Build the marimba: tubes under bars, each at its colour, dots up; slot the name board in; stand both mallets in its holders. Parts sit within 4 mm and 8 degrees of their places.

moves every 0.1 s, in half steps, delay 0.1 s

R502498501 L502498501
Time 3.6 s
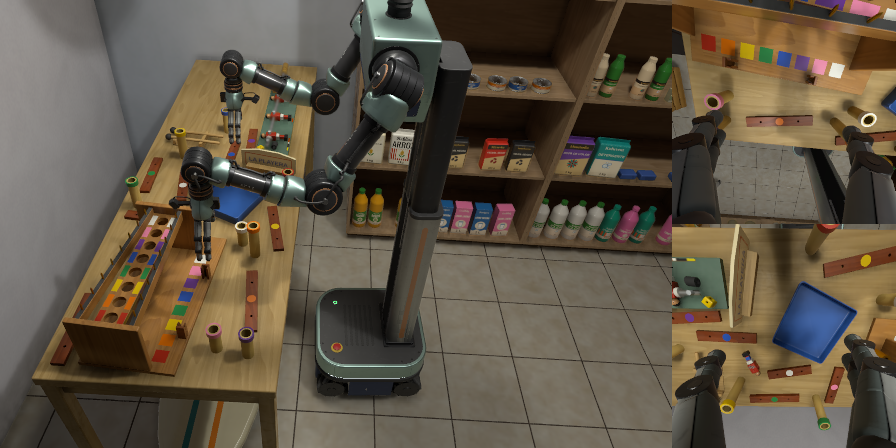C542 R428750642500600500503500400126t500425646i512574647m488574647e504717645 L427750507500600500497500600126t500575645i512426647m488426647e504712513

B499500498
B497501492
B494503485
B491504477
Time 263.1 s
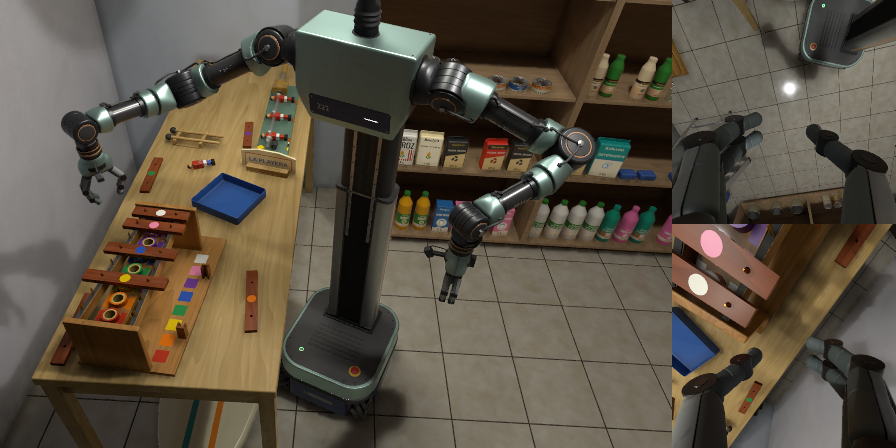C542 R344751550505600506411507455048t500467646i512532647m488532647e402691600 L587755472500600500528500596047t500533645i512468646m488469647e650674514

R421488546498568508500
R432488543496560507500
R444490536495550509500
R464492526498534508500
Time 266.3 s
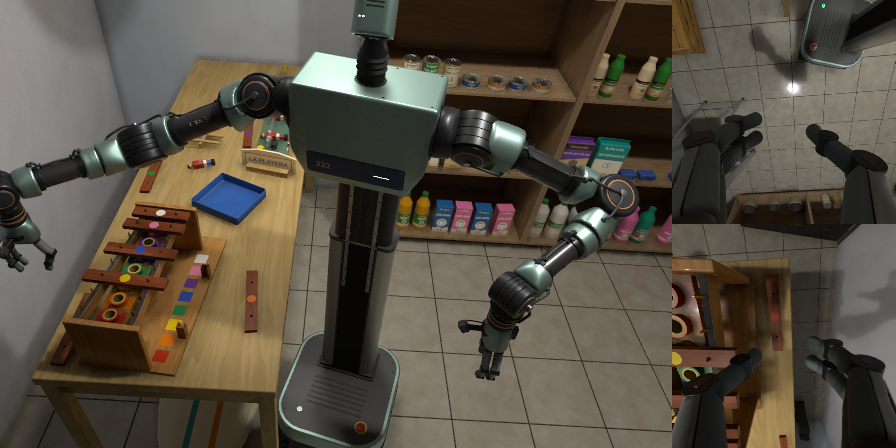C542 R326749475499600500400499503048t500467646i512532647m488532647e395684516 L598755419500600500516500599047t500533645i512468646m488469647e656674470

R503498504 L503498504
R503506499e500508496 L503506499e499512502
R504518497e500520496 L503518499e499522502
R503528499e501532498 L502530501e500532500
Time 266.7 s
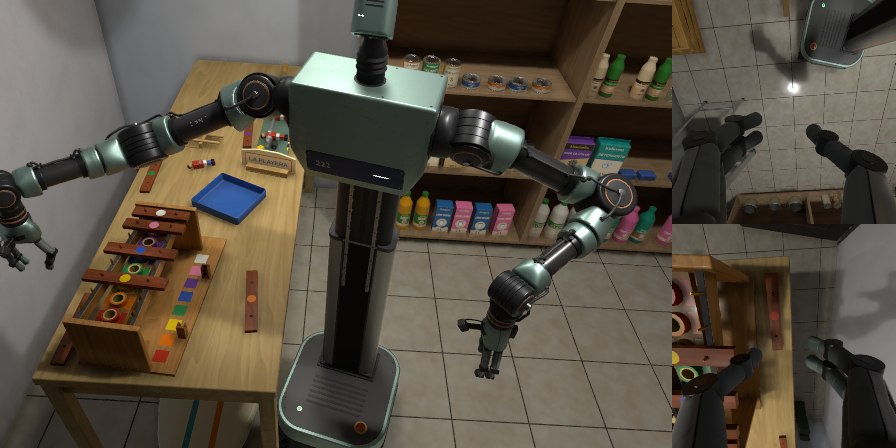C542 R326750476500600500400500503048t500467646i512532647m488532647e395684516 L598756420500600500516500599047t500533645i512468646m488469647e656675470

R501538503e501540498 L501540503e497550505
R501548503e501544494 L501550503e492574516
R501548503e501544494 L501548503e492570514
R504544502e502542496 L502544501e496556507
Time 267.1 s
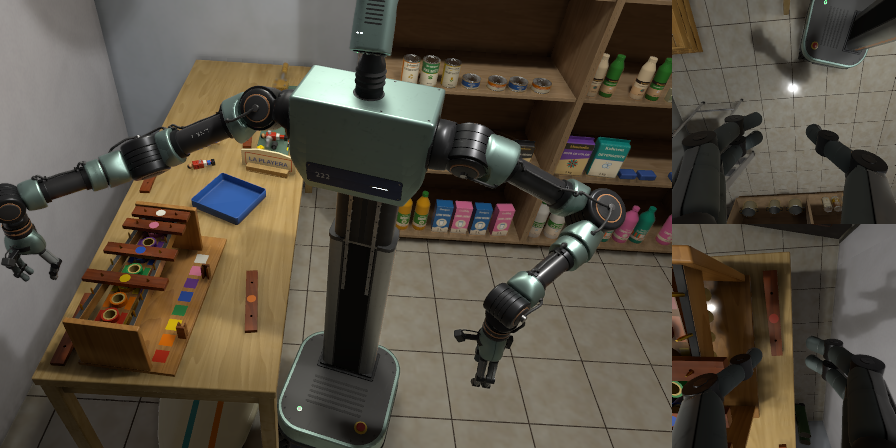C542 R326760476500600500400500503048t500467646i512532647m488532647e395692515 L598766420500600500516500599047t500533645i512468646m488469647e655686472

R504540502e501542498 L504542502e498548504
R502536501e500540500 L502538501e500540500
R502534501e500540500 L501536503e501538498
R502538501e501540498 L501538503e500542500
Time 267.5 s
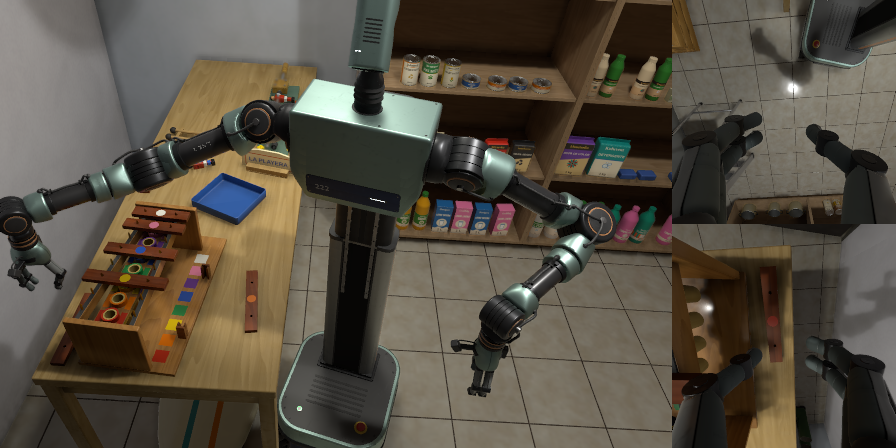C542 R326769476499600500400499503048t500467646i512532647m488532647e395701515 L598775420500600500516500599047t500533645i512468646m488469647e655697473

R501538503e501540498 L504540502e499542502
R501538503e501540498 L502540501e500542500
R504540502e500542500 L501540503e500544500
R504536502e500542500 L501538503e501538498
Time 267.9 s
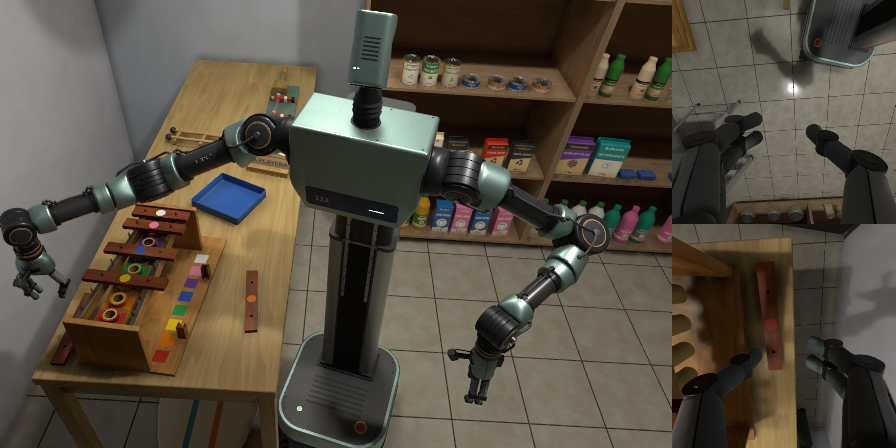C542 R325778476499600500400499503048t500467646i512532647m488532647e395710515 L598784420500600500516500599047t500533645i512468646m488469647e655706473

R502536501e500540500 L502538501e501540498
R501536503e499540497 L502538501e500540500
R501538503e501542498 L504538502e502536496
R502528501e499538502 L504530502e508512486
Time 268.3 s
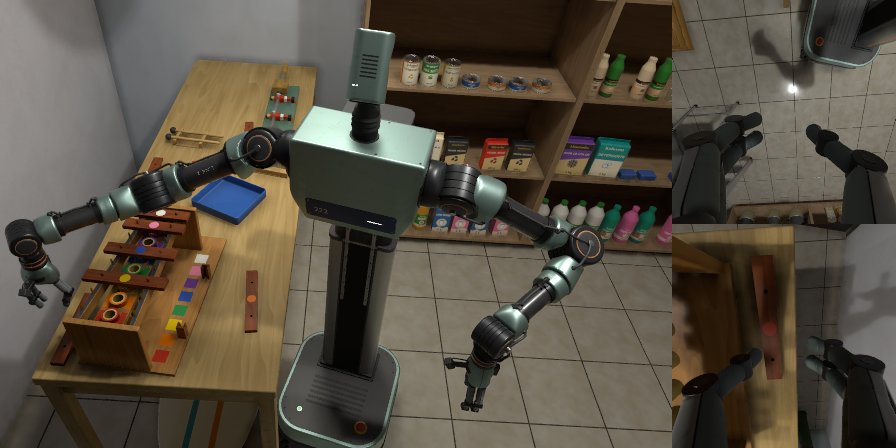C542 R326787476500600500400500503048t500467646i512532647m488532647e395719515 L598793420500600500516500599047t500533645i512468646m488469647e655714473

R502516501e498526504 L502516501e507500483
L501506503e502500492
hold
hold
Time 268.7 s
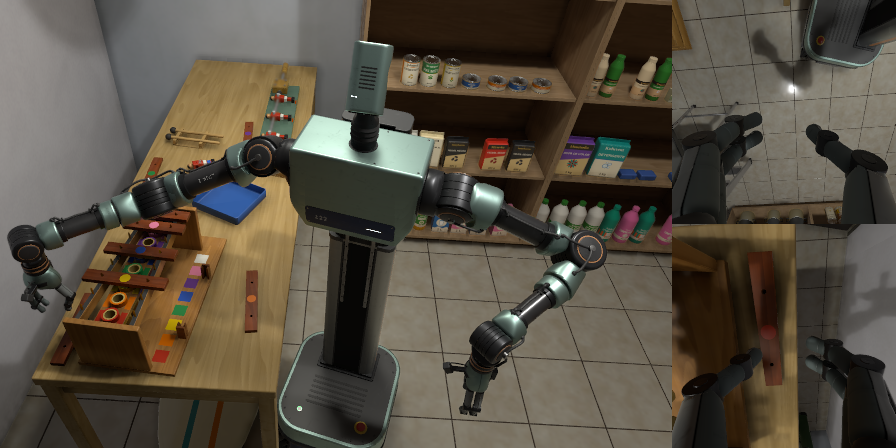C542 R325790476500600500400500503048t500467646i512532647m488532647e395725516 L598796420500600500516500599047t500533645i512468646m488469647e656716470

hold
hold
R511512501
R519526499
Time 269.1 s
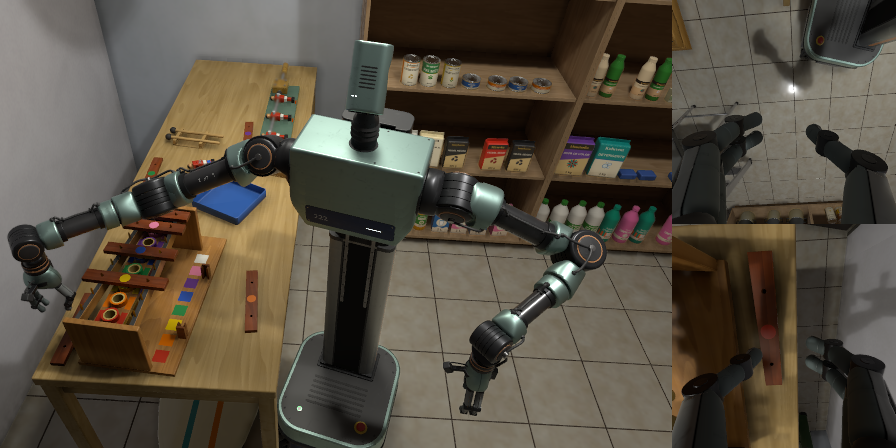C542 R326790476499600500400499503048t500467646i512532647m488532647e395725516 L598796420500600500516500599047t500533645i512468646m488469647e656716470

R526536498501500498500
R528540499
R525536500
R520526501
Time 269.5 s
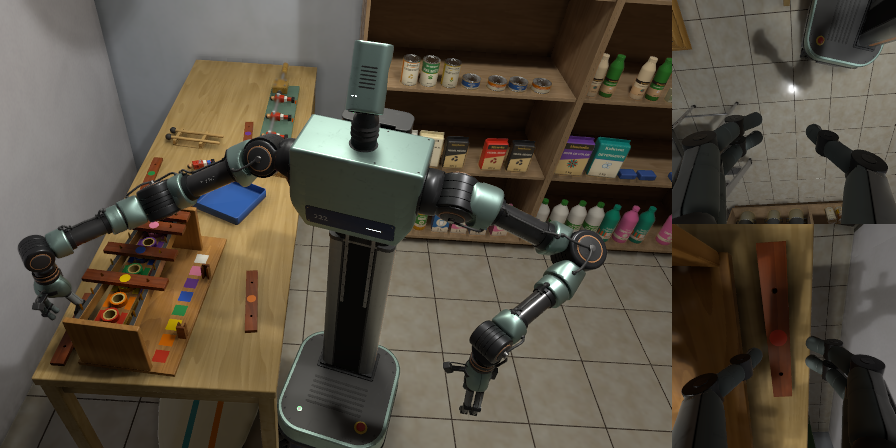C542 R331799475500600500400500503048t500467646i512532647m488532647e396729518 L598796420500600500516500599047t500533645i512468646m488469647e656716470

R512520502
R505520503
R502512501
R502502501500498500500
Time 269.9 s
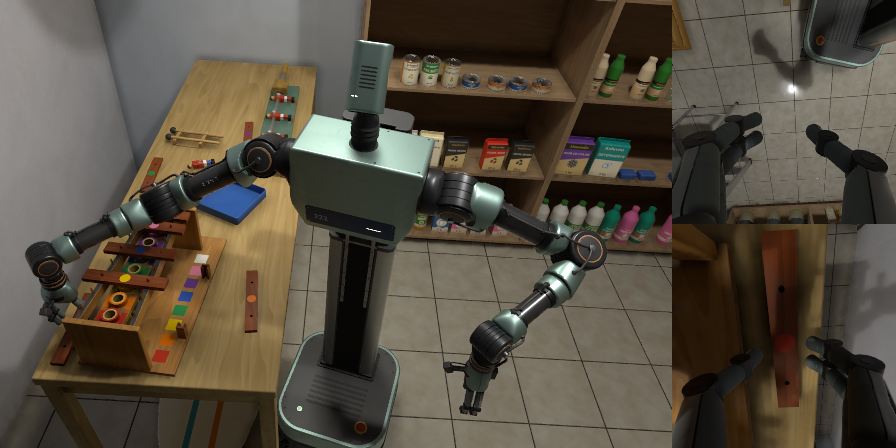C542 R333804475500600500400500504048t500467646i512532647m488532647e398731519 L598796420500600500516500599047t500533645i512468646m488469647e656716470

hold
hold
R501514503
R501532503499500502500t500505500i500496500m500496500
